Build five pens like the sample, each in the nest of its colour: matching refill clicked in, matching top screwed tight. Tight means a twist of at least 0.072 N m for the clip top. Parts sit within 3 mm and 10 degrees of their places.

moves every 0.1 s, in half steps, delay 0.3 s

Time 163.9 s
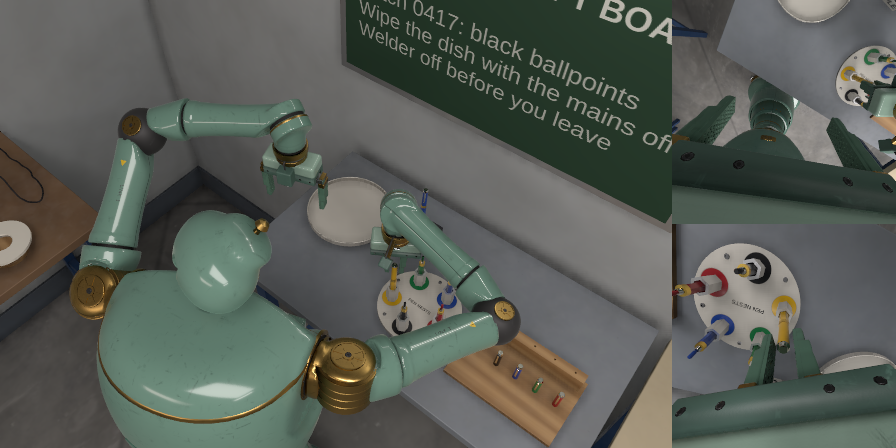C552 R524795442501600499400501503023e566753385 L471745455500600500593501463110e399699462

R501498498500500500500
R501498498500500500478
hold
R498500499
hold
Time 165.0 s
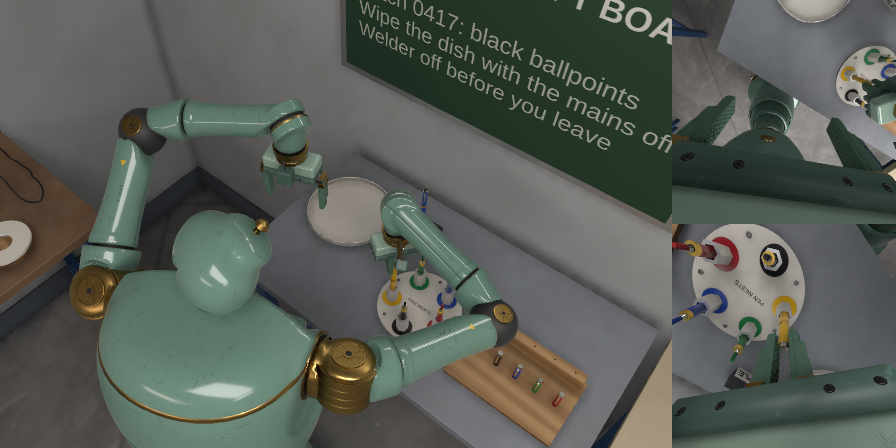C552 R525795442501600499403501475013e565755385 L471745455499600500593501463110e399699462

R500500500500596500500
R500500500501606498500e504480500
R500500500501606498500
R500500500501606498500
R501500498500608500500
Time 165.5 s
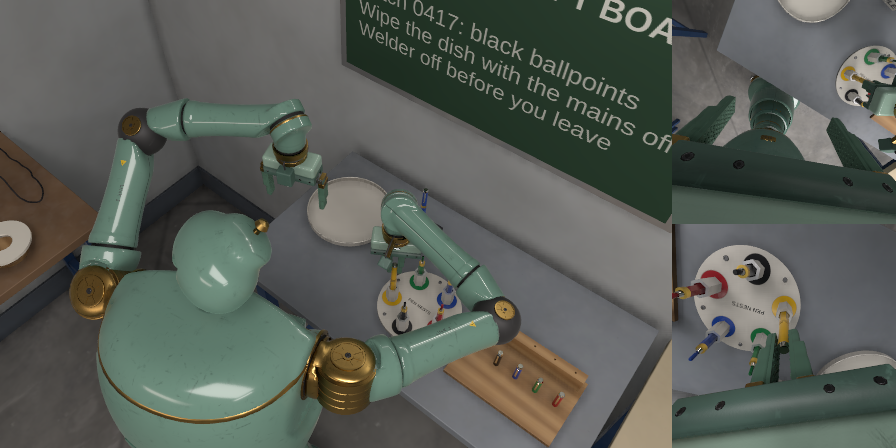C552 R525796442501600499403501525013e566752385 L471745455499600500593501463110e399699462

R501498498500606500500
R498498499501606498500
R498500499499606497500
R500498500498604499500
R500500500500606500500
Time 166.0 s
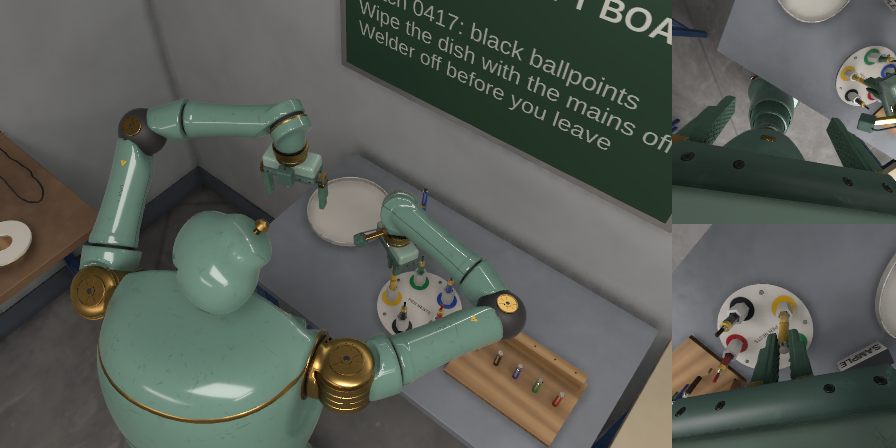C552 R525796442500600499467501594013e567746384 L471745455499600500593501463110e399699462

R501500498500608500500
R499498497500606500500
R498498499500606500500
R498498499498606499500
R498498499498606499500
